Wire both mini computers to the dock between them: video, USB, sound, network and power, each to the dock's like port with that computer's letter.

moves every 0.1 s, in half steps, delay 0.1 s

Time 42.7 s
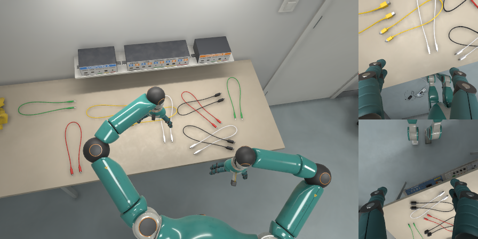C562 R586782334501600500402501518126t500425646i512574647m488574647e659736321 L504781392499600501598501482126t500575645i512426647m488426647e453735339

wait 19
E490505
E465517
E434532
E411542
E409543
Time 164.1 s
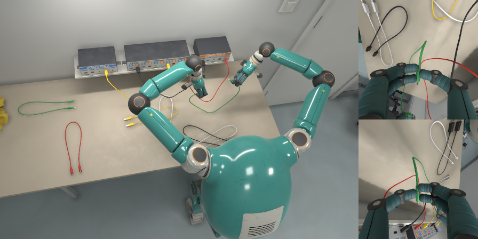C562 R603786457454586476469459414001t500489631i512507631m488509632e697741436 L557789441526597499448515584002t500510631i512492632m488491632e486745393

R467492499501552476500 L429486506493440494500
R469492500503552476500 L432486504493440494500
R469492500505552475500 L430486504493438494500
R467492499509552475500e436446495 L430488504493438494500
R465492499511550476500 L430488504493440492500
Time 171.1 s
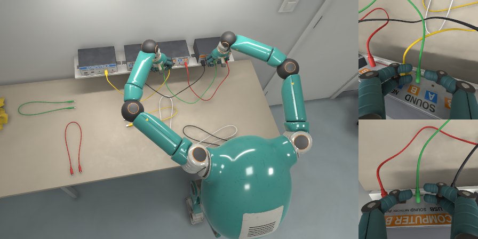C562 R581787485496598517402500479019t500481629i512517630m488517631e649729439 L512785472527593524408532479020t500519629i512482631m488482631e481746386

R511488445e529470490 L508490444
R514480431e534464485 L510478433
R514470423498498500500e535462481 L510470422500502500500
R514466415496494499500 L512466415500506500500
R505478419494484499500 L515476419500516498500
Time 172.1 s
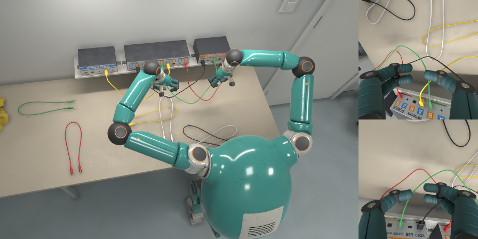C562 R581785449493600506418498443019t500481629i512517630m488517631e659722437 L522783436538591516408535518020t500519629i512482631m488482631e470744358

R489538436491438494500 L533538458511562494500
R495536436491438492500 L533534460511562494500
R495538436489438494500 L532536462511562494500
R497540436489438496500 L532536462511564496500
R497542438488438498500 L532534462509562496500
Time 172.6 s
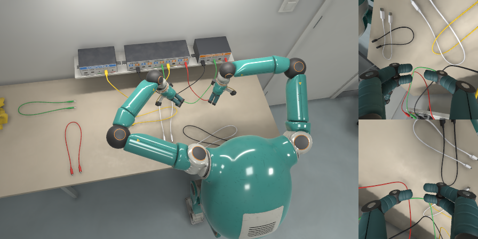C562 R579796431499600494463494407019t500481629i512517630m488517631e654729440 L531793424547588500436534569020t500519629i512482631m488482631e470746358

R494546440487438501500 L534534462509562496500
R491550443488440508500e481538512 L532534462507562495500
R489556447487440512500e483542513 L532536462507562495500
R486560452488442516500 L532538462505562495500
R482560457490446518500 L532536466503558495500
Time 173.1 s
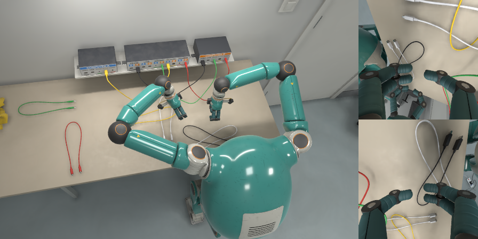C562 R577810415500599483521483404019t500481629i512517630m488517631e648741444 L540803413545587479488530595020t500519629i512482631m488482631e471750366

R485552464492454519500 L527530471503550495500e509516537
R491536476495470515500 L519522477501534494500e507508524
R495520487498484510500 L511512488501520496500
R497508495499494504500 L505504495
R498500500500498500500
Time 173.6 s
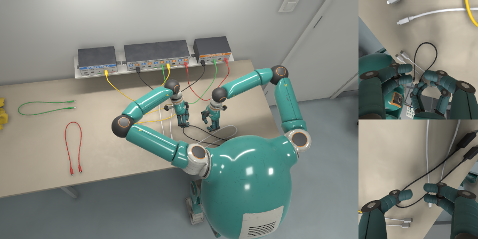C562 R574820407494597477551483416019t500481629i512517630m488517631e647749446 L545809407539586465522528594020t500519629i512482631m488482631e472753372

hold
hold
B498502500
B492508500
B483517500
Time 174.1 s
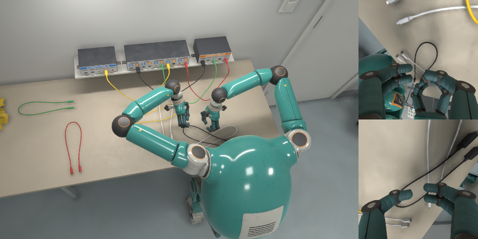C562 R573820407494597477552483416019t500481629i512517630m488517631e646749444 L545809406538586465522528593020t500519629i512482631m488482631e471753370

B476524500
B471528500
B470529501
R502500500 L500500500 B473526501
B479521500
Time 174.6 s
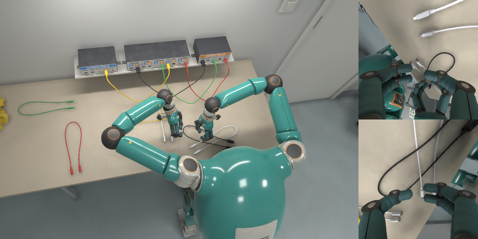C562 R563820392494597477552483416019t500481629i512517630m488517631e637749430 L536809391539586465522528593020t500519629i512482631m488482631e462753356

B486513500
hold
hold
hold
hold
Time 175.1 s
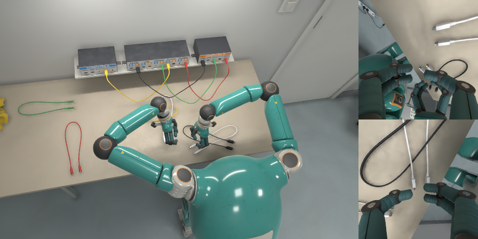C562 R559820384494597477552483416019t500481629i512517630m488517631e632749423 L531809383539586466522528594020t500519629i512482631m488482631e457753348

hold
hold
hold
hold
hold
L506502511
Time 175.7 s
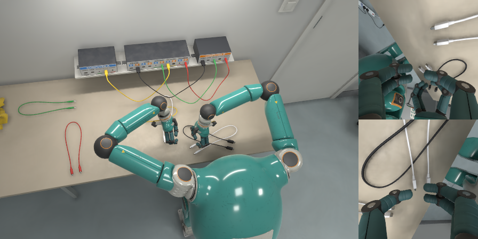C562 R559820384494597477552483416019t500481629i512517630m488517631e633749423 L531809384539586466522528594020t500519629i512482631m488482631e458753349

L513504527
L522508550
L531512568
L533514574
L532512572
